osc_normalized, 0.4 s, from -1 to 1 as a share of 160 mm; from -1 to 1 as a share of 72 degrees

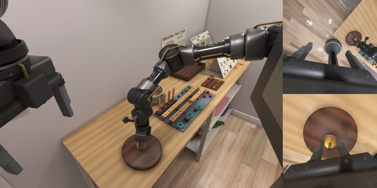R 542 -122 883, 7 1 -100, 15 -99 0, 45. L 588 236 1352, 0 0 -100, 0 -100 0, 110. Camera 367 357 1552, 25 -78 -58, -96 -28 -5

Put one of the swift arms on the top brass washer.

[0.001, -0.001, 0.073, 0.000, 0.000, 0.000, 0.16, 0.000, 0.000, 0.000, 0.000, 0.000, 0.000, -1.00]
